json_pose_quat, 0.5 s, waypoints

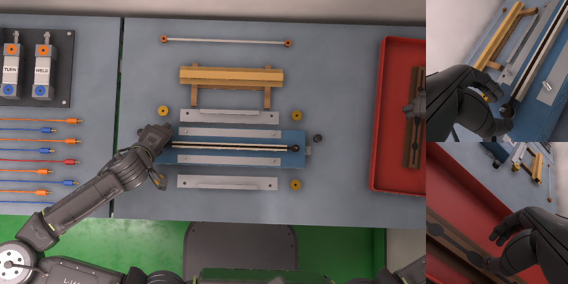R 518 -419 52, -1 -13 -99, 12 98 -13, 23, tips 13 22 104, 20 58 105, 5 59 105, -8 34 56, -18 33 49. L 422 244 67, 0 0 -100, -90 43 0, 32, tips 13 -17 104, 20 -62 105, 6 -62 105, -8 -34 56, -18 -33 50. Base. Camera 300 108 1240, 11 1 -99, 3 -100 0
{"right": {"position": [0.518, -0.419, 0.052], "rotation": [0.002, -0.063, -0.996, 0.064], "gripper": 0.023, "thumb": [0.013, 0.022, 0.104], "index": [0.020, 0.058, 0.105], "middle": [0.005, 0.059, 0.105], "ring": [-0.008, 0.034, 0.056], "little": [-0.018, 0.033, 0.049]}, "left": {"position": [0.422, 0.244, 0.067], "rotation": [0.001, 0.535, -0.845, 0.000], "gripper": 0.032, "thumb": [0.013, -0.017, 0.104], "index": [0.020, -0.062, 0.105], "middle": [0.006, -0.062, 0.105], "ring": [-0.008, -0.034, 0.056], "little": [-0.018, -0.033, 0.050]}, "base": [0.000, 0.000, 0.000]}

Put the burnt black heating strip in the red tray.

{"right": {"position": [0.493, -0.291, 0.073], "rotation": [0.007, -0.246, -0.968, 0.046], "gripper": 0.014, "thumb": [0.013, 0.030, 0.102], "index": [0.020, 0.053, 0.104], "middle": [0.005, 0.054, 0.104], "ring": [-0.008, 0.034, 0.054]}, "left": {"position": [0.421, 0.244, 0.056], "rotation": [0.001, 0.529, -0.849, 0.001], "gripper": 0.018, "thumb": [0.013, -0.024, 0.104], "index": [0.020, -0.053, 0.105], "middle": [0.006, -0.054, 0.105], "ring": [-0.008, -0.034, 0.055], "little": [-0.017, -0.033, 0.050]}}
